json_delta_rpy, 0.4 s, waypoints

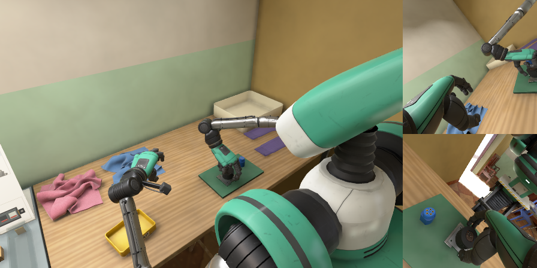R 483 -77 847, 0 -1 -100, -96 -28 0, 58, tips 15 9 124, 24 82 125, 6 83 125, -10 40 62, -22 39 56. L 534 201 969, 43 -38 -82, -61 55 -58, 53, tips 15 -13 124, 23 -81 125, 6 -81 126, -10 -40 66, -22 -39 59. Base. Camera -84 403 1530, 71 -44 -55, -54 -84 -2

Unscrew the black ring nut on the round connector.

{"right": {"position": {"x": 0.1, "y": -0.2, "z": -1.0}, "rotation": {"roll": 0.1, "pitch": -0.5, "yaw": -47.3}, "grip": 0.59, "thumb": {"thumb_x": -0.1, "thumb_y": 1.3, "thumb_z": 0.0}, "index": {"index_x": 0.0, "index_y": 0.7, "index_z": 0.0}, "middle": {"middle_x": -0.1, "middle_y": 0.8, "middle_z": 0.0}, "ring": {"ring_x": 0.0, "ring_y": -0.1, "ring_z": 3.1}, "little": {"little_x": 0.3, "little_y": -0.9, "little_z": 3.4}}, "left": {"position": {"x": 0.1, "y": -0.2, "z": -0.3}, "thumb": {"thumb_x": 0.1, "thumb_y": 0.3, "thumb_z": 0.0}, "index": {"index_x": -0.2, "index_y": -0.4, "index_z": -0.3}, "middle": {"middle_x": 0.0, "middle_y": 0.0, "middle_z": -0.7}, "ring": {"ring_x": 0.0, "ring_y": 0.0, "ring_z": -0.6}, "little": {"little_x": 0.2, "little_y": 0.1, "little_z": -0.1}}}
